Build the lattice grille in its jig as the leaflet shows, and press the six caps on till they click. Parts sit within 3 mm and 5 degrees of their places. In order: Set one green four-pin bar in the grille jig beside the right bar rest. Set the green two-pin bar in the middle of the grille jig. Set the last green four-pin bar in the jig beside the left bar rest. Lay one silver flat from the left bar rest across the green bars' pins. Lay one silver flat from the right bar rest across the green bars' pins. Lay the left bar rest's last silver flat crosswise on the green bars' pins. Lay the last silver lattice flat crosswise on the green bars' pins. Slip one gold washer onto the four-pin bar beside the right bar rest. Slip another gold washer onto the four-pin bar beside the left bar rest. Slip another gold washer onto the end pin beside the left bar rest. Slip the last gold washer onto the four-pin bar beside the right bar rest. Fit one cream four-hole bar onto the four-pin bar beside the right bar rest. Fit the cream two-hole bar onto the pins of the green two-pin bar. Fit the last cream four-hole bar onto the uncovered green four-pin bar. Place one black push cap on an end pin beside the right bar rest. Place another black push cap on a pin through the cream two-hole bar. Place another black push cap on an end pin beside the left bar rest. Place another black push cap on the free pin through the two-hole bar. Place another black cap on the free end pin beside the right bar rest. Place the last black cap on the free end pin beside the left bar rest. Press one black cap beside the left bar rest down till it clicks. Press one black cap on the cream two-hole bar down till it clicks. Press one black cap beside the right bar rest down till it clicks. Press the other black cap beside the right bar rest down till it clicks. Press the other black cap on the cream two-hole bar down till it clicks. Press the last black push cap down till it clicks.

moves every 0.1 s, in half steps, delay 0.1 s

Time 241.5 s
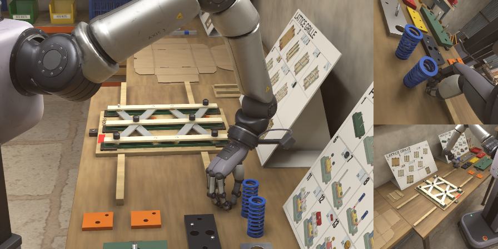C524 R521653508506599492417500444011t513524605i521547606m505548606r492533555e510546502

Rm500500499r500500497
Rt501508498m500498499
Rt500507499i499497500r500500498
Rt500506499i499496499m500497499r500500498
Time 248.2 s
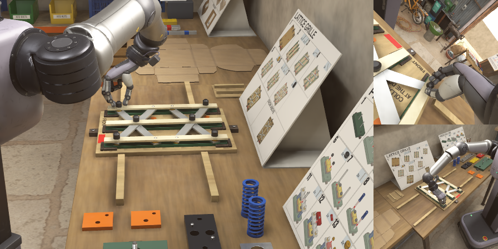C524 R457644620501599490400500492018t513522604i521553606m506554605r492536549e473571563

Ri499504500r500499505
Rr500499504
hold
hold
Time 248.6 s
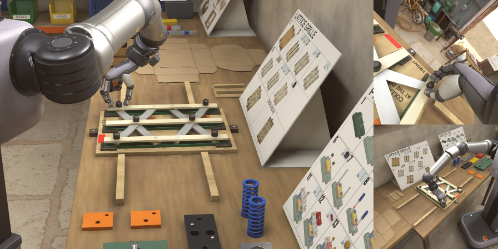C524 R457644620501599490400500492024t513521604i520558606m506558605r492534555e473571563

R499486499
R499472499
R499460499
R497458500
R497468500
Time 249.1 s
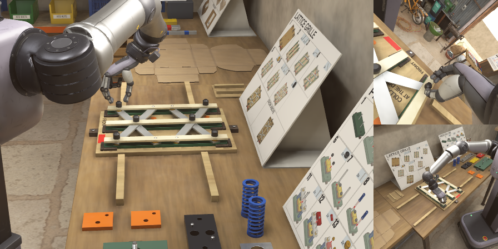C524 R457641620501599490400500492024t513521604i520558606m506558605r492534555e473569563

hold
hold
hold
hold
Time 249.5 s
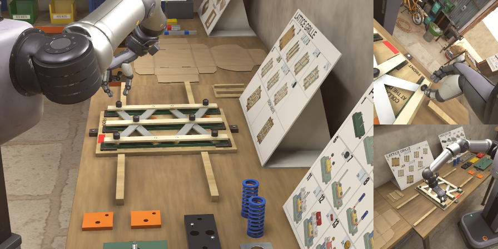C524 R457637621501599490400500492024t513521604i520558606m506558605r492534555e473566562

Rt503501501i501504500m500501500
Rt523513498i502518500m500511503r500499506
Rt540529488i502543491m500535502r498506528
Rt539544473i502551481m499558489r495541545
Rt518550464i500538481m498555480r491578527
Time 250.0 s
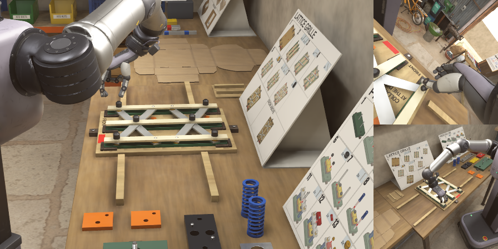C524 R457637621501599490400500492034t544538600i522588603m506581609r492534573e473566562

Rt496541468m498535480r492579500
Rt488525480i500508493r500547485
Rt494509492i499501500m499503497
Rt497496503i495483513m499484511r502495504
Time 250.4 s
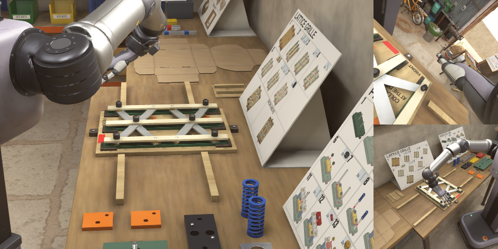C524 R457637621501599490400500492024t550585563i522617586m504627588r484616588e473566562

Rt495483510i492454523m499439515r502464514
Rt486471511i494435517m501416487r505428498
Rt476463502i498442506m502432463r506428467
Rt476469496i500466498m502469461r505456458
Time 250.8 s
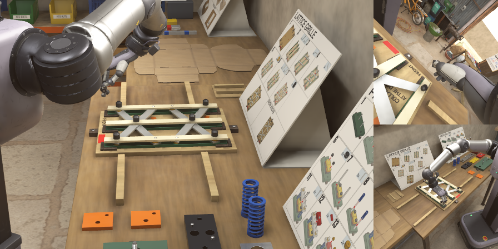C524 R457637621501599490400500492000t540565574i514564608m504552593r489560597e473566562

Rt483479494i500488498r502487472
Rt491490497m501499493
Rt497497499i500498499r500500495
R499498499t499499499i500497499m500500499r500500496
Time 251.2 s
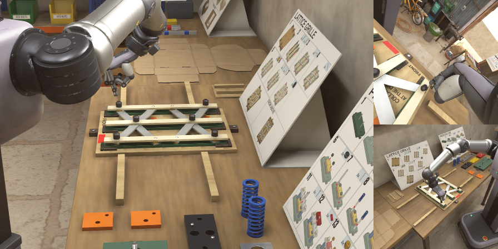C524 R457637621501599490400500492000t519539569i514544606m505536563r492533560e473566562

R499498499506500500500t499499499i500497499
R499498499511500501500t499499499i500499500
R500498497517500501500
R500500497517500501500
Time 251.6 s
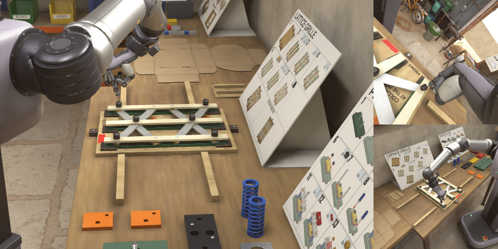C524 R457638621501600493400500492000t518538568i514540605m505536562r492533556e474565562

R499502499
R499504499506500500500
hold
hold
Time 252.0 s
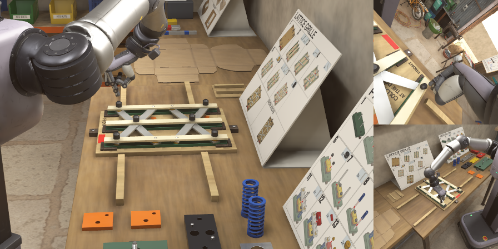C524 R457638621500600500400500492000t518537568i514541605m505536562r492533556e476562560

hold
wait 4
R497508500
R497518500
R499526499
